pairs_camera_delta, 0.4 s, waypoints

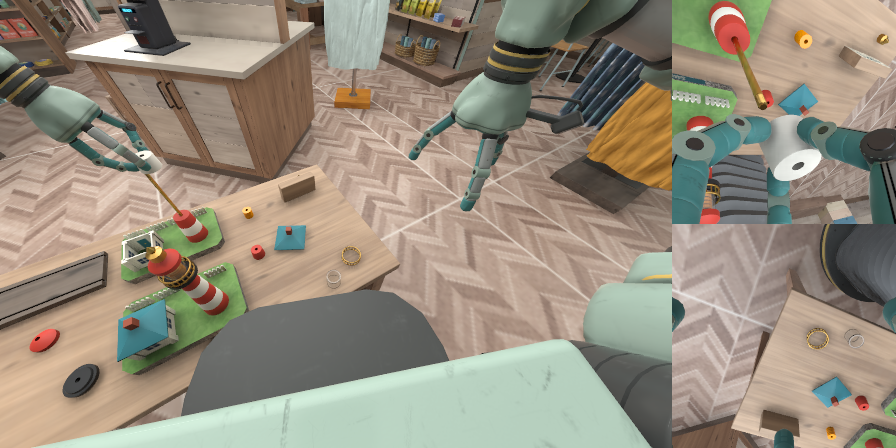R 217 -97 401, 0 62 79, -92 31 -24, 142, tips 0 -82 147, 71 41 147, -71 41 147. L -422 -138 479, 41 46 79, 7 -88 47, 31, tips 0 19 146, 16 -10 147, -25 -20 149. Base. Camera 1338, 0 -62 -79

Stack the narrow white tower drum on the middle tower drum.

R: position x=+1 y=+0 z=+0 rotation rx=+0.0 ry=+0.2 rz=+0.2 middle middle_x=+0 middle_y=+0 middle_z=+0 | L: position x=-21 y=+2 z=+6 rotation rx=+0.2 ry=-0.3 rz=-0.1 grip=-14 thumb thumb_x=+0 thumb_y=-11 thumb_z=-4 index index_x=+0 index_y=+0 index_z=+0 middle middle_x=+11 middle_y=+13 middle_z=-5 | base forward=+0 left=+0 turn_left=+0.0
